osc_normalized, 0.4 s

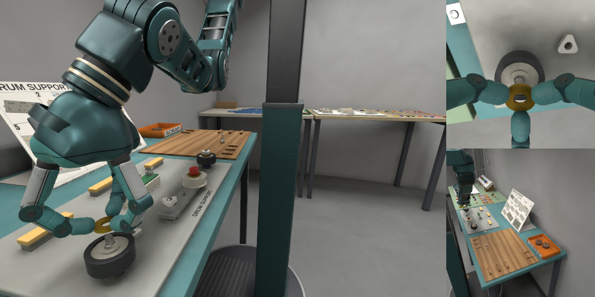R 45 557 70, 0 0 -100, -56 -83 0, 23, tips 0 -20 136, 17 10 136, -17 10 136. Base. Camera -168 720 234, 33 -90 -28, -94 -34 -1

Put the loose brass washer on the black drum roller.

[0.005, 0.006, -0.078, 0.000, 0.000, 0.000, 0.89, 0.000, 0.000, 0.000, 0.000, 0.000, 0.000, 0.000, 0.000, 0.000, 0.000, 0.000, 0.000]
